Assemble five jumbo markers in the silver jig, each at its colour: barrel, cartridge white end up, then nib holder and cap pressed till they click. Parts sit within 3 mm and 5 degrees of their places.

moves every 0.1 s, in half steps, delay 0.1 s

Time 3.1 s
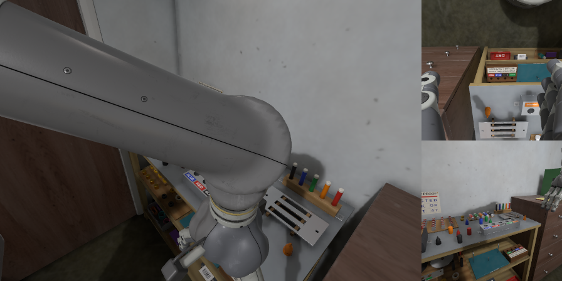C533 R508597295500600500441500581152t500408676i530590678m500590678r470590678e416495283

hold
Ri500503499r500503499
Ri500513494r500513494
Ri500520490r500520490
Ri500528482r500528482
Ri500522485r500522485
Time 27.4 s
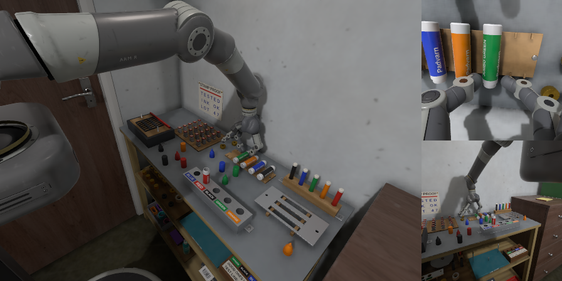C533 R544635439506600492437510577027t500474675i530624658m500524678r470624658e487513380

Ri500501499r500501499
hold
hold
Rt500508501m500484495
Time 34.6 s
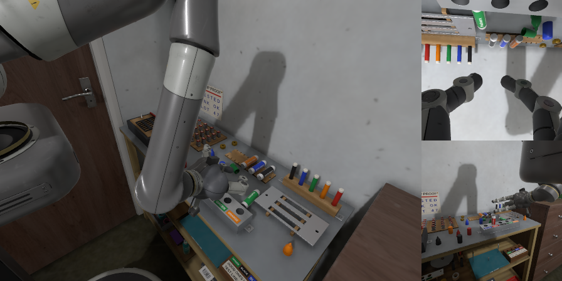C533 R521606367563547562431497572028t500473676i530625657m500524678r470625657e493484358

R524510509474502529500
R524512509473502530500
R526514508473502530500
R523516508474502529500
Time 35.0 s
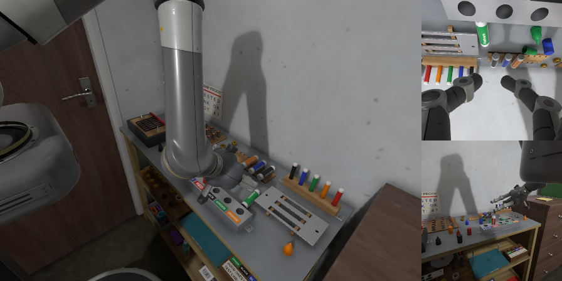C533 R526609369548573549432495573028t500473676i530625657m500524678r470625657e473470374

R523516508474502529500e464480525
R523518508473502530500e473488518
R520520507474500529500e483500518
R519520506476500528500e486520531
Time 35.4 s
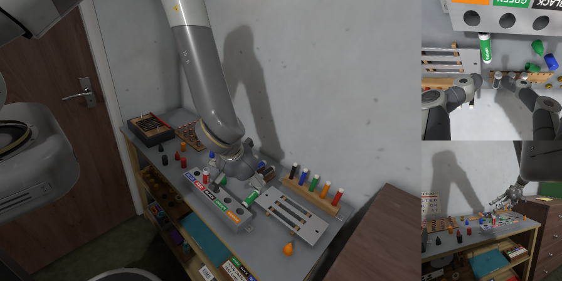C533 R531613370530589533433494574028t500473676i530625657m500524678r470625657e468468378

R518522507476500528500e489534538
R516526508475500526500e497540532
R514530505473502528500e504548529
R511534504474502529500e508560531
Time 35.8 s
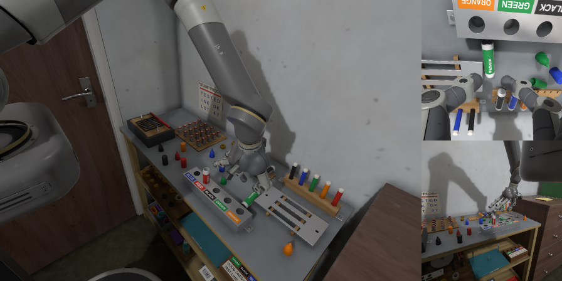C533 R534618371513597518434495575028t500473676i530625657m500524678r470625657e467474383

R508540501480502523500e513568528
R504546499485500516500
R500544500493500510500
R499538498
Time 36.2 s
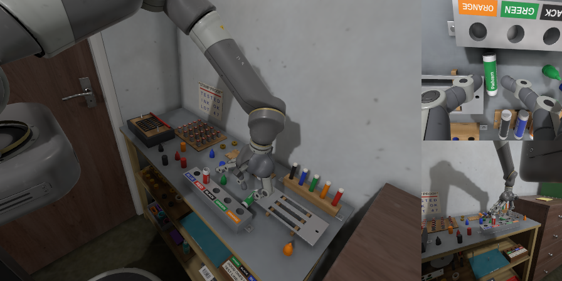C533 R535629372496600504435495576028t500473676i530625657m500524678r470625657e471490389

R499522498
R498506501
hold
hold
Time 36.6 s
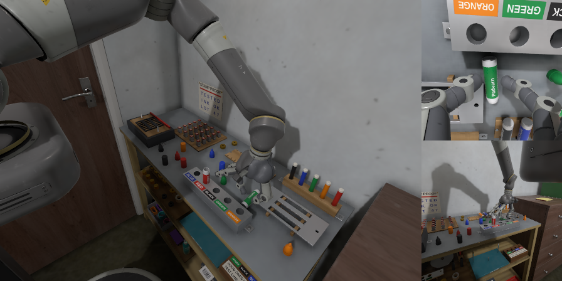C533 R535632372496600504436494576028t500473676i530625657m500524678r470625657e472492389

R502510499
R501520502
R501524502
R500524500
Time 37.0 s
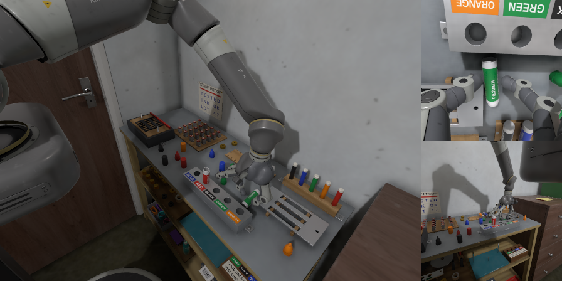C533 R535635372496600504436494576028t500473676i530625657m500524678r470625657e473495389

R500520500
R500514500
hold
hold
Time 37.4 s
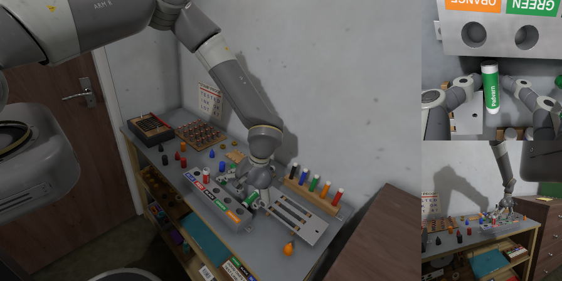C533 R535638372496600504436494576028t500474676i530625657m500524678r470625657e474497389

hold
hold
hold
Rt500504500m500495500
hold
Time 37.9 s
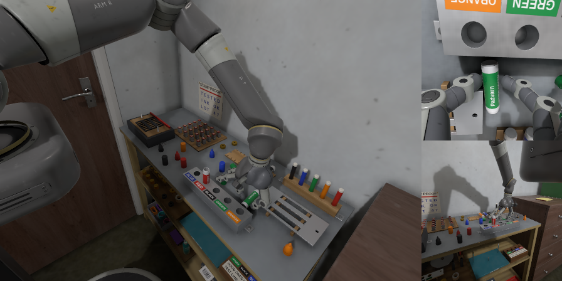C533 R535638372496600504436494576027t500474676i530625657m500524678r470625657e474497389

Rt500504500m500495500
Rt500501500m500497499
Rt500508498i500496503m500486495r500496503
Rt500514494i500493506m500476489r500493506
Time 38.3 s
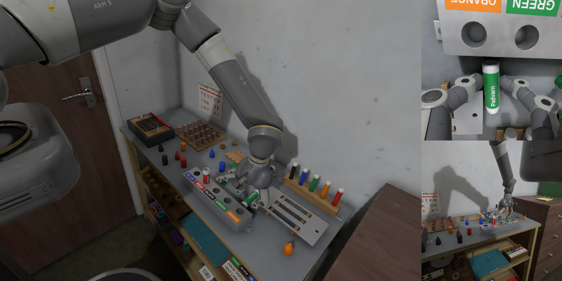C533 R535638372497600504436494576022t500476676i530625657m500521679r470625657e474497389

Rt500519492i500493506m500472487r500493506
R498494501i500492506r500492506
R497486502i500492506m500472488r500492506
R498478501t500518493i500492506r500492506
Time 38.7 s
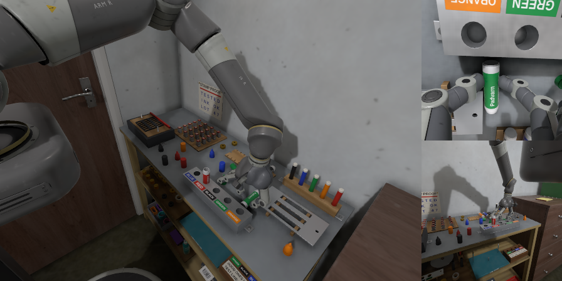C533 R535638372496600504436494576018t500478675i530618663m500519677r470618663e473496389

R499468506i500492505r500492505
R497456522500502500500i500492505m500472487r500492505
R494452545i500492505r500492505
R493460570i500492505r500492505
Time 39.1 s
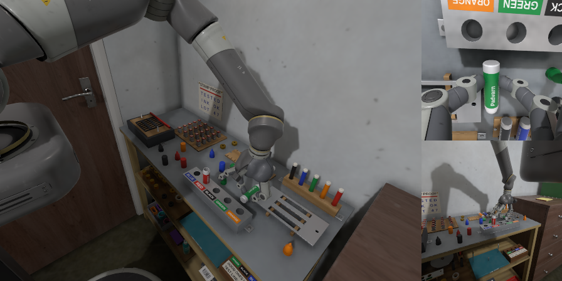C533 R535631374497600505436494577018t500478675i530607670m500519678r470607670e470491390

R492472586498502501500i500492504r500492504
R491484594498504501500
R489492596
R489498596500502500500i500496501r500496501
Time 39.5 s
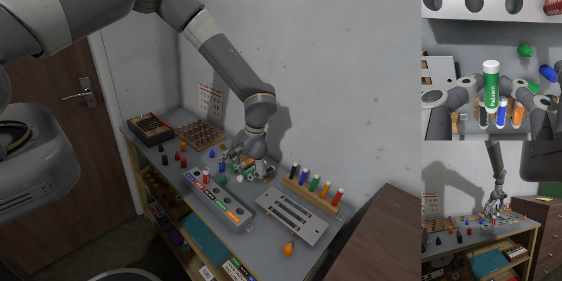C533 R533624395496600504438495578018t500478675i530598675m500519678r470598675e460490397

R490502593502504499500
R491506594
R491508594500502500500
R490514593500502500500
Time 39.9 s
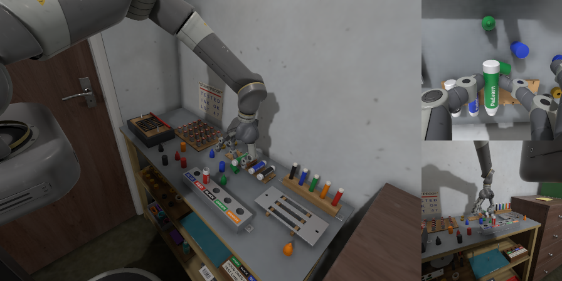C533 R531624416497600504440495580018t500478675i530594676m500519678r470594676e455496401

R490518590502502499500
R492522579
R493526558502502499500
R497526532
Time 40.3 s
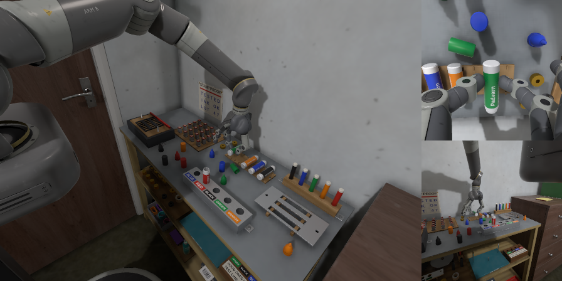C533 R528629435497600504441495580018t500478675i530594676m500519678r470594676e454505404

R500520513
R500510503501500502500
hold
hold
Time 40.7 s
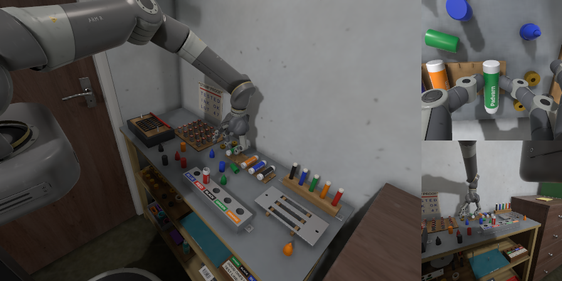C533 R528632438497600504441495581018t500478675i530594676m500519678r470594676e455507404

R500506500502498499500
R501514502
R501516502500498500500
R503512500
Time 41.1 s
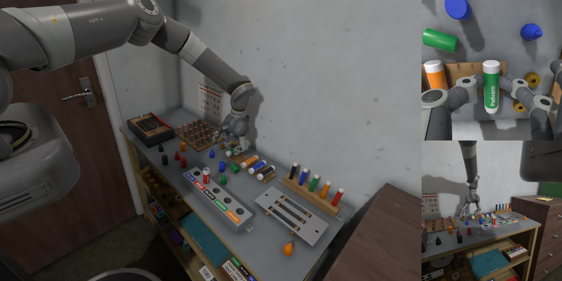C533 R528634438497600504440495580018t500478675i530594676m500519678r470594676e455509404

R500508500
R500504500
hold
R500500500
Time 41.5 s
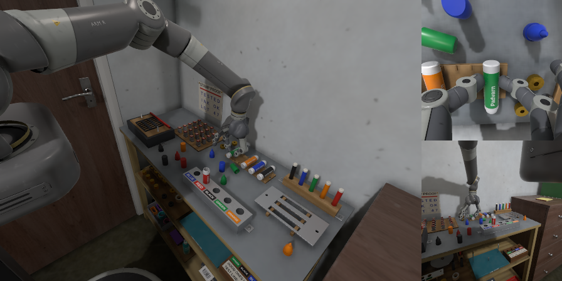C533 R528636438497600504440495580018t500478675i530594676m500519678r470594676e456510404

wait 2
Rt500509497m500485494
Rt500501500m500499500
R500500500t500498500m500501500
Rt500497500m500502500
Rt500496500m500503500
Ri500502499m500504500r500502499
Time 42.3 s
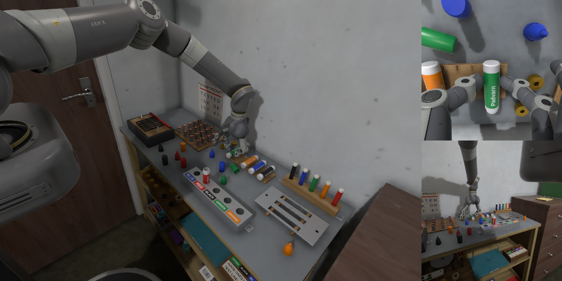C533 R528636438497600504440495580022t500476675i530594676m500522678r470594676e455510404

hold
Ri500516492r500516492
Rt500499500i500520489r500520489
hold
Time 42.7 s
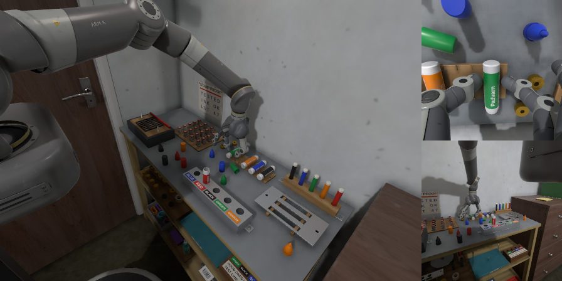C533 R528636438497600504440495580029t500473675i530603672m500525679r470602672e455510404

R500490500t500499501i500516489r500516489
R501472502499500498500i500511491r500511491
R515464514495496496500i500508493r500508493
R536468531490494493500i500503497r500503497
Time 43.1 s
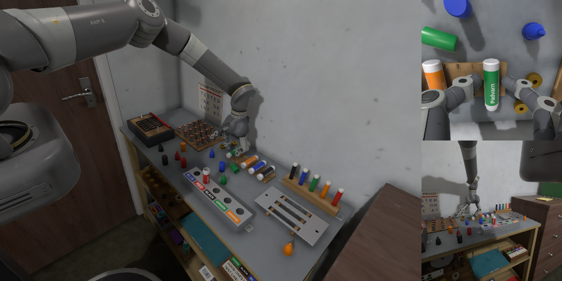C533 R529632439498600504440496580030t500472676i530622660m500526679r470622660e455508405

R543484538490494493500i500505496r500505496
R534498532494494495500i500505496r500505496
R520502517495496496500i500505496r500505496
hold
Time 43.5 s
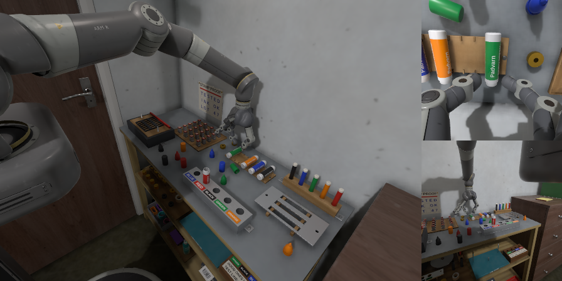C533 R537629445502600497436504577030t500472676i530624658m500526679r470624658e459517403

hold
hold
hold
R501512502t500501500m500499500
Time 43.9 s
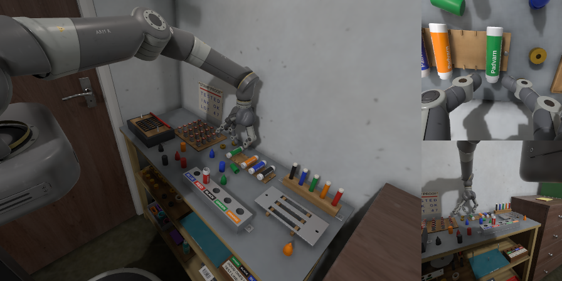C533 R537629446503600496436505577030t500472676i530625657m500526679r470625657e459517403

R502524503
R502528503
R501524502
R500518500
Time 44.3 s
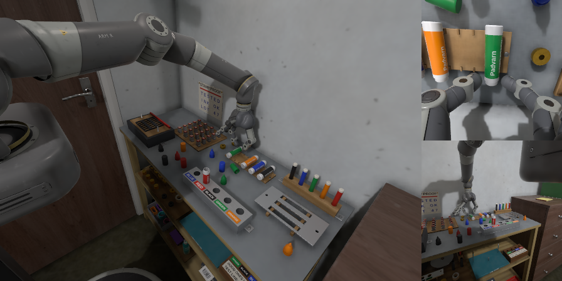C533 R537633446503600496436505577029t500473676i530625657m500525678r470625657e460521402

R500512500
R500508500
hold
hold
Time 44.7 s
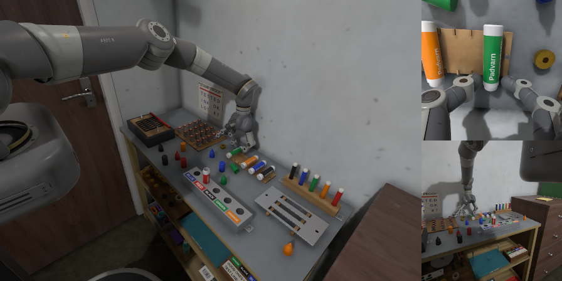C533 R537636447503600496436505577028t500473676i530625657m500524678r470625657e461523402

Rt500506500m500494500
hold
hold
Rt500502499m500498499
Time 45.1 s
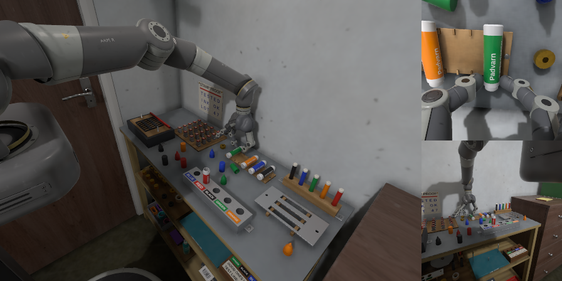C533 R537636447503600496436504577022t500477677i530625657m500521679r470625657e461523402

Rt500508497i500496503m500487495r500496503
Rt500515494i500493506m500477490r500493506
Rt500519492i500493506m500470487r500493506
Ri500492506r500492506
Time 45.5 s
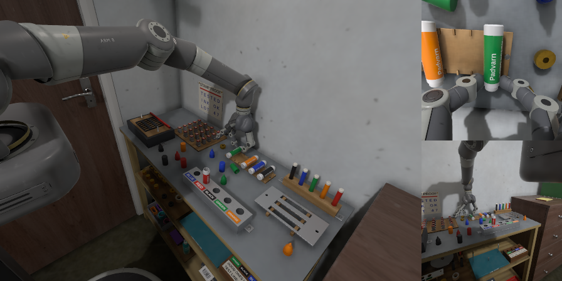C533 R537637446503600496436504577019t500478676i530620661m500520678r470620661e461523402

R500492500t500519492i500492506r500492506
R500482500i500492506r500492506
R498470494505498496500i500492505r500492505
R494464479510498493500i500492505r500492505
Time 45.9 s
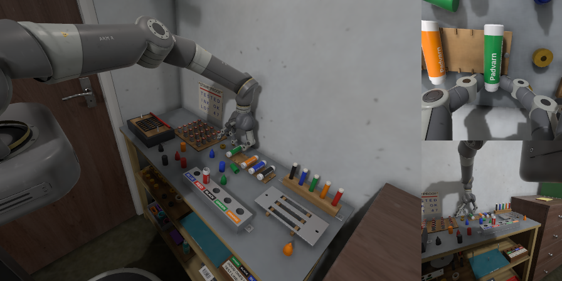C533 R537633446504600498435504576018t500478675i530610668m500520678r470610668e459519403

R490458470512498489500i500492505r500492505
R488462461514498485500t500518493i500492505r500492505
R486466455517498482500i500492505r500492504
R486468451518498484500
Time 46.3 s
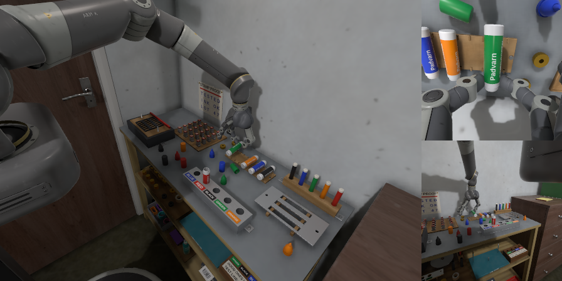C533 R535625438515598510435502576018t500478675i530601674m500520678r470601674e448500406

R487472452515496486500e490416480
R487478460513496488500i500499500r500496502e504424472
R488482464513498488500e513432468
R488482464513498488500e526434458
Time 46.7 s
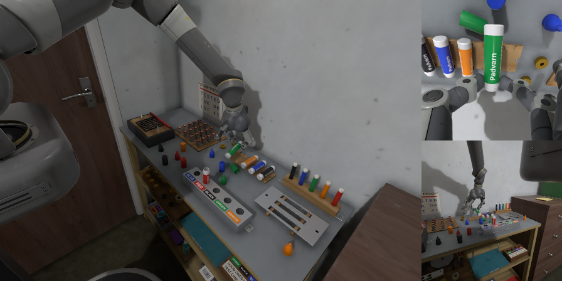C533 R533619429525594522433500575018t500478675i530597675m500520678r470596676e448483400

R490484467512496489500i500498500e529442456
R492486469510496490500e521458464
R488488471510498490500i500497501m500471487e506472481
R488488471510498490500e490486497
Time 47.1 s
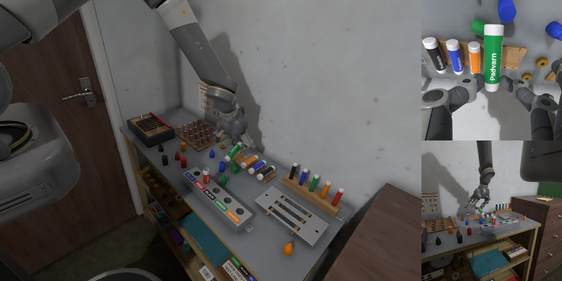C533 R530616422532590530432499574018t500478675i530595676m500520678r470594677e452473393

R491488472510496490500e479496508
R492486466513496488500
R490484460518498484500
R488482454521498482500
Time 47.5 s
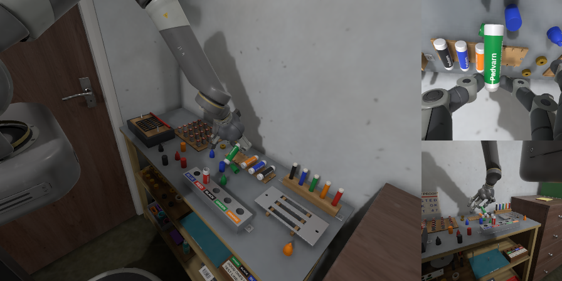C533 R528613416538584538431498572018t500478675i530594676m500520678r470594677e448472394

R485480446522496479500
R483478438525496476500
R482480436528496474500e557518482
R485482436526494475500e587520462
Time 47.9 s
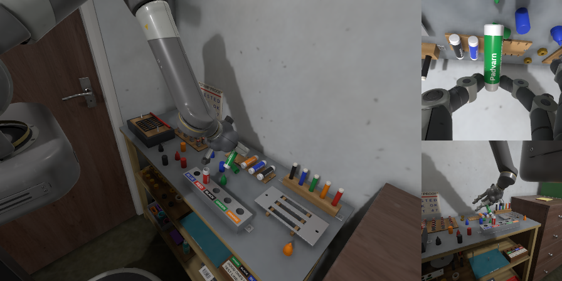C533 R524608402551566555428498570018t500478675i530594676m500520678r470594677e452476395

R485486436525494476500
R481488439526496478500
R481490442526496478500
R483492440524494479500
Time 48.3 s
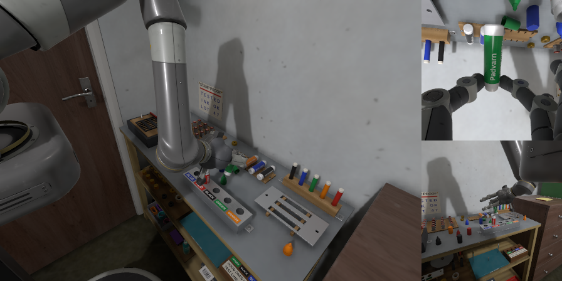C533 R521604389560545566426499567018t500478675i530594676m500520678r470594677e472484385

R483496440526494481500
R482500443524494482500
R484504445523494480500
R484510445523494480500
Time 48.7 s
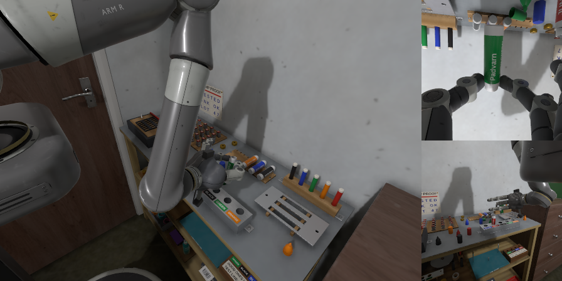C533 R518603377562528573424499565018t500478675i530594676m500520678r470594677e490493370

R484524445522494483500
R486536448522494483500
R489540466519496486500
R494538482514496489500
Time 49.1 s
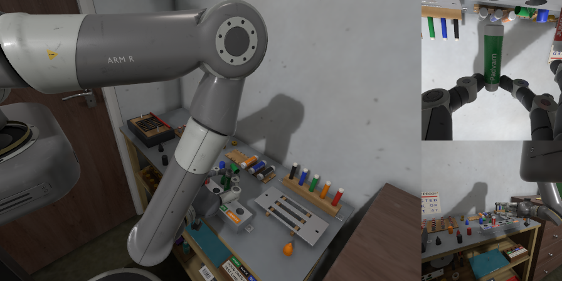C533 R515608366563507577422500563018t500478675i530594676m500520678r470594677e506512340

R496524495508496494500e509546448
R499510498503498498500e502518476
hold
hold
